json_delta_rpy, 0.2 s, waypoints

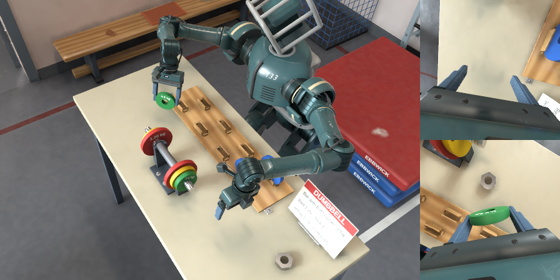R 471 -134 127, 26 17 -95, 66 -75 5, 78. L 530 395 121, 14 -13 -98, -99 -3 -14, 96. Base. Camera 937 890 1199, -35 -54 -76, -84 54 0

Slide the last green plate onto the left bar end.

{"right": {"position": {"x": 31.5, "y": 11.4, "z": 1.9}, "rotation": {"roll": -1.9, "pitch": -2.3, "yaw": 12.5}, "grip": 0.62}, "left": {"position": {"x": -17.1, "y": 47.9, "z": -8.9}, "rotation": {"roll": 2.1, "pitch": 2.2, "yaw": 1.0}}, "base": {"forward": -0.2, "left": 0.2, "turn_left": 0.0}}
